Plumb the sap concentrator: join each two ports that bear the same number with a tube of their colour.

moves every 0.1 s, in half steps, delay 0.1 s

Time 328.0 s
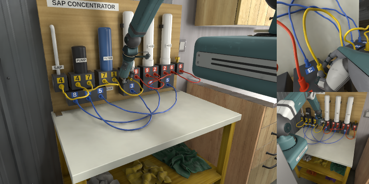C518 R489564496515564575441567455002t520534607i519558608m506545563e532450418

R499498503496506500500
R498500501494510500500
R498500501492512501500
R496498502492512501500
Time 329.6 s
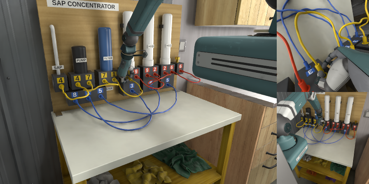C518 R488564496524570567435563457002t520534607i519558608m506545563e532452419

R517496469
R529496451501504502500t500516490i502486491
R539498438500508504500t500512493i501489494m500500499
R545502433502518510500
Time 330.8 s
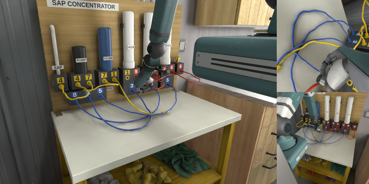C518 R515573464532575558409541497000t518541603i520551604m506545563e538436415

R553536460502530521500t500500503i499500503m500499511
R551536461503530523500t499502502
R548534464502530521500t500501500i500500501
R532522478501518513500t501509495i501492495m500500501
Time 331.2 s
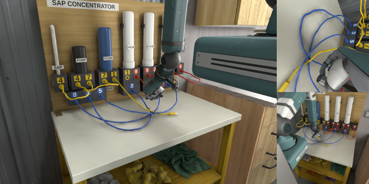C518 R527582455532580551406524522000t517541607i519552608m506544573e540442420

R512508493502506504500m500500497
Rt501503498i499496498
Rt500501500i496499500m500500497
R498500501498502501500t500499500i496501500m500500498
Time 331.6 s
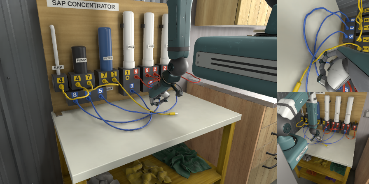C518 R528583454532580551406522525000t517541606i522551607m507544570e540444421

R496500502498506505500t500496500i499503500m500499500
R492500501495510509500t500491501i499510500m500500502
R486500504492516512500t501490501i499512500
R483500505491520515500t500492500m500500502
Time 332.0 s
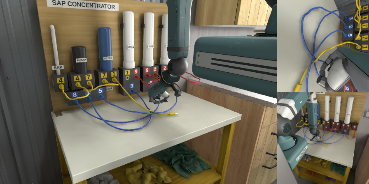C518 R527583454531584545407518531003t517534606i519560608m507543571e540443421

R481502506488524518500t500496500m500500504
R479502507487528521500
R479502507487528521500i499500500
R478502505486528519500
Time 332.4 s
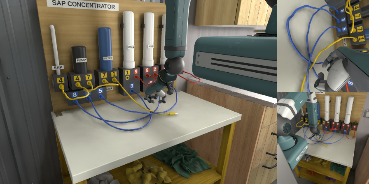C518 R522584455526591531413509548009t517530606i518564608m507543575e539444420

R478500505486528519500
R478500505487528521500
R479502507489528520500
R479502507488528518500
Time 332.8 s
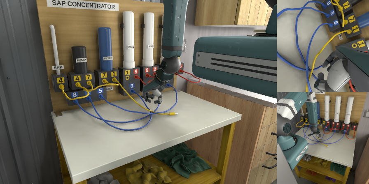C518 R518584455519596519422503563009t517530606i518564608m507543575e539444420

R479502507486528519500
R479502507487528521500
R478502505487528521500
R478500505488526518500
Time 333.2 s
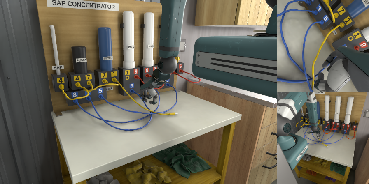C518 R512585456506600505440500580009t517530606i518564608m507543575e538445420

R482502503489524515500
R488502503492518512500
R490500502495512509500
R494500500496508506500
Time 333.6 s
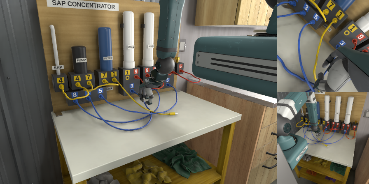C518 R509585457497600498451500587009t517530606i518564608m507543575e537446420

R498500501
hold
hold
R499510498
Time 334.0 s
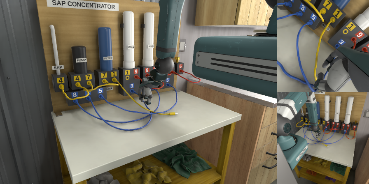C518 R508585457495600497453500588009t517530606i518564608m507543575e537446420

R498520496
R497528497
R497530497500498500500
R496526495
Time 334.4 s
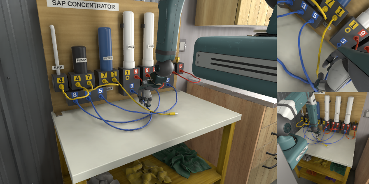C518 R508590456495600497452500588009t517530606i518564608m507543575e535451421

R498522494
hold
R500504500
hold
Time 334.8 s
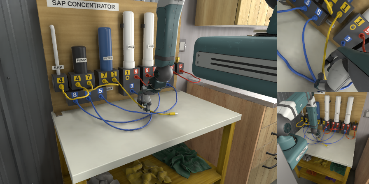C518 R507593456495600497452500588009t517530606i518564608m507543575e535454422

hold
Rt501505500i501495500
hold
Rt500504500i500495500
Rt500502500i501495500
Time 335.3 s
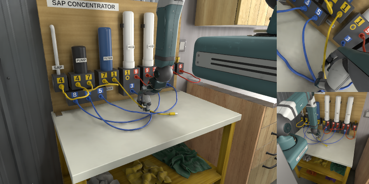C518 R507593456495600497452500588003t518534607i518560608m507543575e535454422

Ri501495500
Rt500501500i501495500
Rt500502500i500495500
R498498501t500503500i500495500
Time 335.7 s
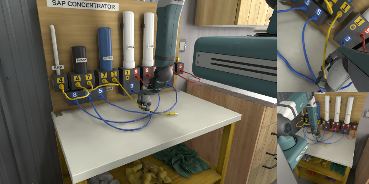C518 R507593456495600497452500588000t518535607i519554609m507543575e535454422

R493490499500498500500t500504500i500495499
R483478496500496500500t500500499i500498499
R475466491500494500500t501504497i501496497m500500499
R465456489500492500500t501506496i501494496m500500497
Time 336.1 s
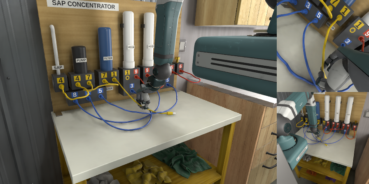C518 R503588454495600497449500586000t517535607i519553608m507543574e534450419

R460448487500490500500t501508496i502493496
R454442485500490500500m500500497
R454440483500490500500m500500497
R454438483500490500500i500494497m500500497
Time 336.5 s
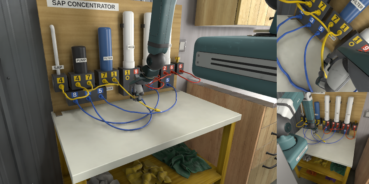C518 R494575451496600497443500582000t518535607i521552608m507544570e532440413

R456438484500490500500m500500497
R461438484500492500500m500500497
R470442486498494501500m500500497
R477450488498496501500m500500497
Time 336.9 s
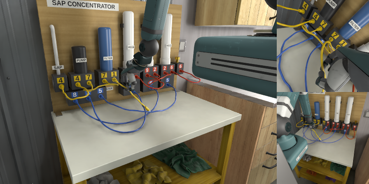C518 R487562448496600497439500579000t518535607i520552608m507544567e532430405

R486466493500496500500m500500497
R491478495
Rm500501498
R497496499
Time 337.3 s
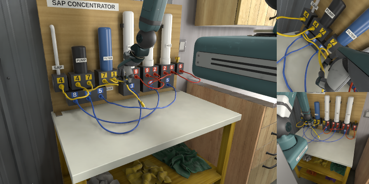C518 R485559447496600497437500578000t518535607i520552608m507544564e533426403

hold
Rm500501499
hold
hold
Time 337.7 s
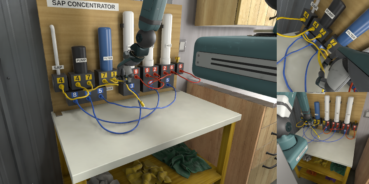C518 R485558447496600497437500578000t518535607i520552608m507545563e533426402

R504488500
R511472500500502500500
R522458495
R534454494500504500500
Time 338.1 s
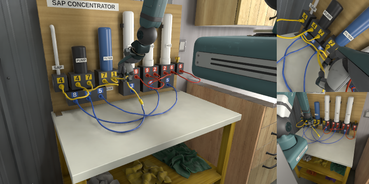C518 R488553447496600497438500579000t517535607i520552608m507545563e536421400

R553468491500508500500
R569486488500510500500
R575508488499512498500
R572526491499512498500
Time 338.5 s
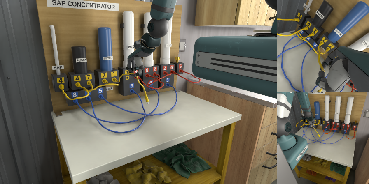C518 R503550444495600497445500583000t517535607i520553609m507545563e542415399

R563544499500512500500
R554558503500512500500
R546566507500510500500
R539570505500508500500
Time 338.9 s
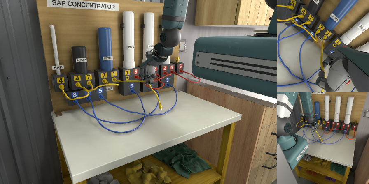C518 R512561446495600497451500587000t517536607i520554609m507545563e543423407

R529576501
R518578497499502498500
R508568492
R500556489500498500500
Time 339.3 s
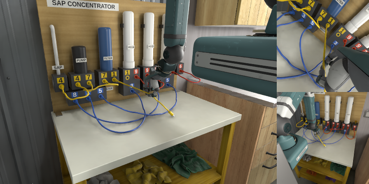C518 R515578446496600497453501589000t519542603i520553608m507545563e540436416

R496540491
R494526496503498501500
R495514498i500494497
hold
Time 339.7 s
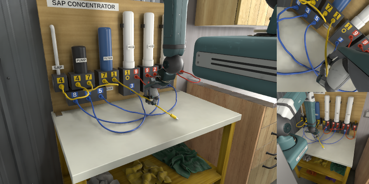C518 R515583445496600497452500588000t518540604i520550608m507545563e537442418

Rt500503499
Rt500504499
hold
R503506501t500499501i500501498m500500502
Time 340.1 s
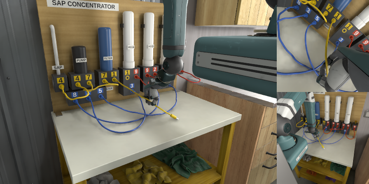C518 R515583445495600497452500588000t518540605i519550608m507545562e537442418

R507514501500502500500t499491503i498512500m500499506
R511518500t499484502i498519500m500497508
R513518499500502500500t499486502i498518500m499499508
R515518500500504500500t500490501
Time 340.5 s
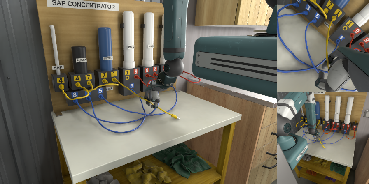C518 R517586445495600497453500589013t517527607i517566608m507543570e537445420

R517516499t500496500m500501504
R519512499500504500500t500498499m500500503
R521508498500504500500m500500503
R521508498500504500500
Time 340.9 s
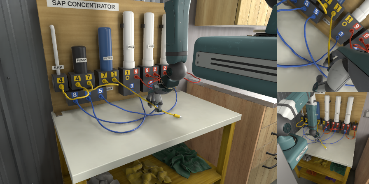C518 R521589445495600498456500590020t517523606i517572608m506544575e539448422

R519506499500504500500
R514504496
hold
Ri499496500m500499499
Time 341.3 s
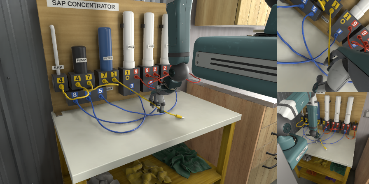C518 R522589445495600498457500590021t517523606i517573608m506544576e540449423

R505502496
hold
Ri500496499
Rm501500499
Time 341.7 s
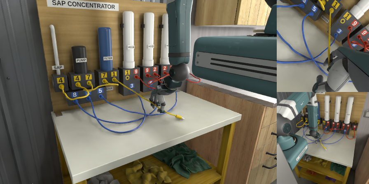C518 R523589445495600498457500590020t517523606i517571608m506543575e540449423

Ri500496499
hold
hold
hold
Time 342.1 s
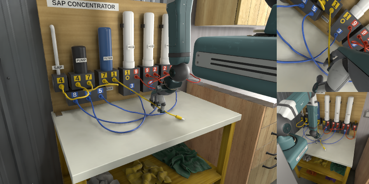C518 R523589445495600498457500591019t517523606i517570608m507543574e540449423

R503504503500502500500t498490503i497509504
R504504509t498488507i497514509m499500500
R504504516500504500500i497516508
R503502518
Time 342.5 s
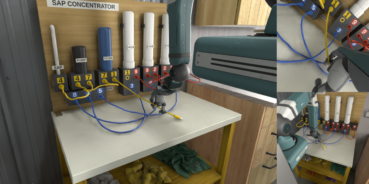C518 R523590447495600498459500591035t515513612i514583616m506543574e541450424

R505502517500504500500t499498502i501501500
R507500517500504500500
R509498516500504500500t500499501i501497499
R511496515500504500500
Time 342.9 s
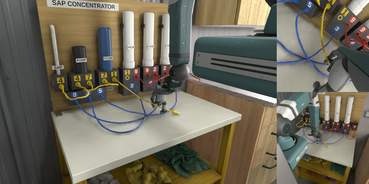C518 R525590451495600498461500592038t514511614i515584616m506543574e543450425

R511496515500504500500
R508496514
hold
hold
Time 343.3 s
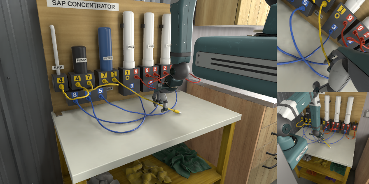C518 R526590453495600498463500593038t515510614i515583615m506543574e544449425

hold
R503512497
R505522496500502500500
R503520507
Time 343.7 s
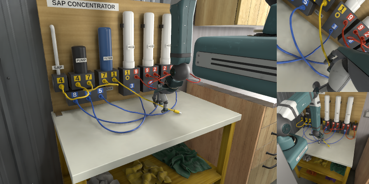C518 R527593453495600498464500593038t515510614i515583615m506543574e544451426

R502510521500502500500
R500492526500504500500
R500476526
R500466522
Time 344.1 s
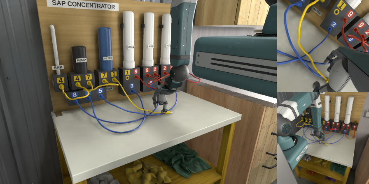C518 R527590458495600498465500594038t515510614i515583615m506543574e546450426

R503462516500502500500
R504460516
R504462514500502500500
R503468512
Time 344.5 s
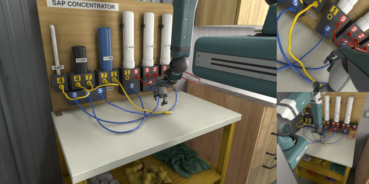C518 R527583461495600498467500594038t515510614i515583615m506543574e548443424

R503474507500502500500
R502484504
hold
hold
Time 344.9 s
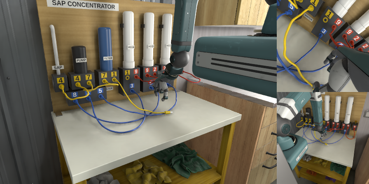C518 R527579462495600498467500595038t515510614i515583615m506543574e549440423

Ri500500499
Rt501504495i501494492
R503504503t502512492i502488492
R508508503501498497500i502489494
R517514504502496495500t501510496i501491499
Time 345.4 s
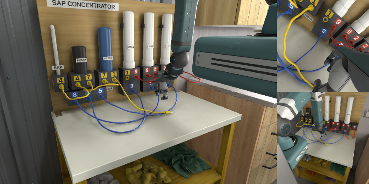C518 R529580462496600499466500594022t517521607i517572607m506543574e549440424

R526518504503496492500t501510499i501490500
R535526507502494490500i501495500
R543532508503492488500t501506500i501495500
R540530507504492490500t500499500
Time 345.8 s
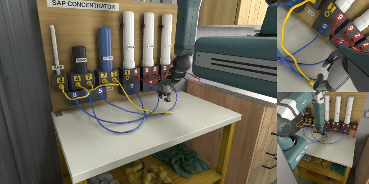C518 R535585464503600501462500593011t517529607i518565608m506543574e552445427

R534524508505494491500t500499500
R524518505502496495500t500501500
R516510502500498496500t500499500
R509504501t500502499i500496499m500500499
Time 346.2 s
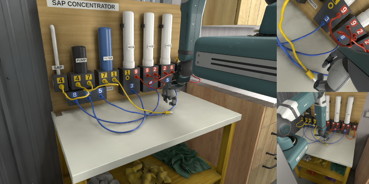C518 R541589465508600503460500591010t517529607i518564608m506543574e555449429

Ri500499500m501500500
Rt500503499i500498499
R500500500t500501500i499501500m500500501
R500502500
R496516495
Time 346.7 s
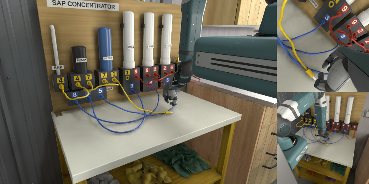C518 R541590465508600503459500591007t517531606i518562607m506543574e555449429

R494530492501500502500i500501500
R492540491
R492542492499500503500
R493534494
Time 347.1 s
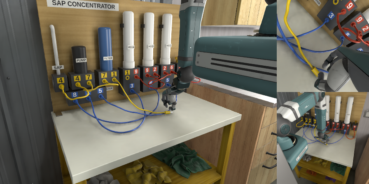C518 R540598463507600503460500591008t517531606i518563607m506543574e553456431

R497524497
R502514490
R506506484
R509504481500502500500
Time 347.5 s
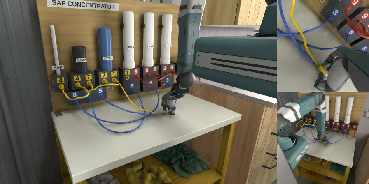C518 R540601461507600503459500591008t517531606i518563607m506543574e552460432

R510504478
R510506478
R507506482
hold
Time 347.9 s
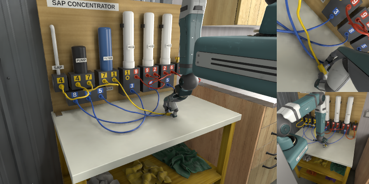C518 R542602456506600503460500592008t517531606i518563607m506543574e553461432

R502500495
hold
hold
hold
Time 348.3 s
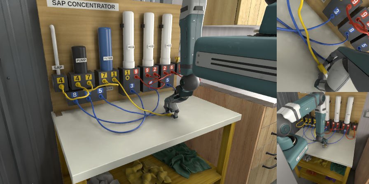C518 R542602456506600503460500592008t517531606i518563607m506543574e553461432

Rt500505500i500495500
R501500502500502500500
hold
R500500500500498500500t500499500i500499500
R497500499502492495500t500499499i500498499m500500499
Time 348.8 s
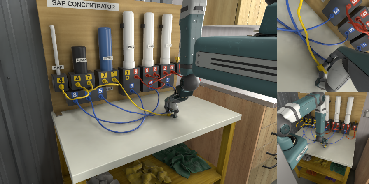C518 R542602456506600503460500592003t517534607i518560608m506543574e553461432

R498500501502484490500t501502498i501496498m500500497
R498500501502478484500t501504497i501495497
R498500501505472481500t501504498m500500497
R499502498509470481500t501505498i501495498m500500497
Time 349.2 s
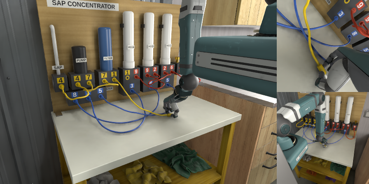C518 R542602457516598507446503584002t518534605i518559607m506543571e552460432

R499502498512470482500m500500497
R499500498513472484500t500505498m500500497
R497500499515472483500m500500497
R497500499516472482500m500500497
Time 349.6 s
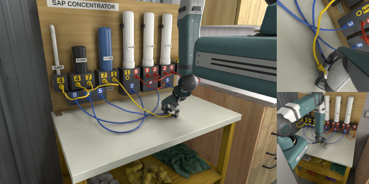C518 R542602457525595519432503573002t518534606i519558607m506543568e550462431

R500500500519472483500
R500502500520474485500m500500497
R499502498520476485500
R499502498519480488500
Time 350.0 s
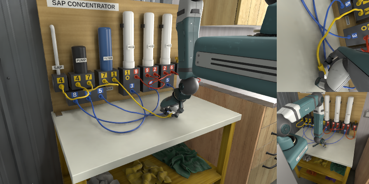C518 R542602458530588537419503558002t518534606i519558607m506543565e549465431

R499502498515484489500m500501499
R499502498508490494500
hold
R500502500500500500500
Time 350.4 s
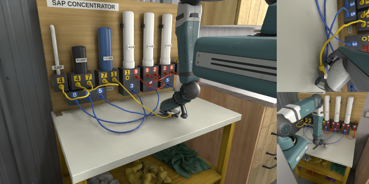C518 R542602458531582548414504550003t518534606i519559607m506544563e548468431

hold
hold
Rt500507497i501494498
R500498500t501513494i502489495m500500501
R500486500t501517491i503485492
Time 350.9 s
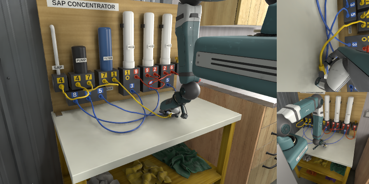C518 R542601458531582548414504550002t518534606i519558608m506544564e548467431

R499468503498496496500t501517490m500501500
R497446503498490490500t501518490i503484491
R496428502497484484500
R494416502495480478500m500500499
